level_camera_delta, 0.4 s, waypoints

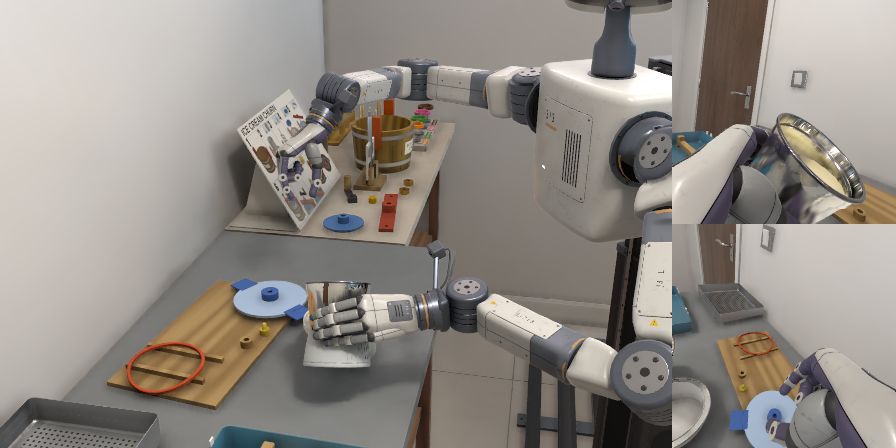R -84 548 1433, 8 93 -37, -94 -6 -34, 17, tips 15 24 124, 15 69 125, 6 43 74, -10 40 66, -22 39 60. L -19 666 1132, -79 48 38, 60 47 64, 87, tips 19 8 124, 19 -95 125, 3 -93 126, -13 -97 122, -28 -94 108. Base. Camera 799, -1 40 92, 100 3 0

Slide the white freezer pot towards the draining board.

R500500500500500500499t500501500i500499500m501500500r499500500l500500500 L502502506473498501486t498448500i501529499m501517498r501505500l501504501 B500500500
